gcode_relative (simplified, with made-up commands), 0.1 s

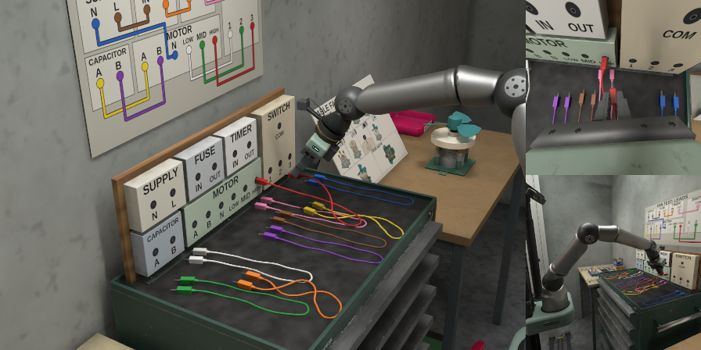R 700 -171 1060, 56 13 -82, 21 -98 -1, 12. Camera -6 1069 1732, 49 -76 -43, -85 -53 -3

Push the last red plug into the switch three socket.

G91 G1 X4.9 Y-23.5 Z-2.8 A0.2 B-0.2 C-2.0 S0.0
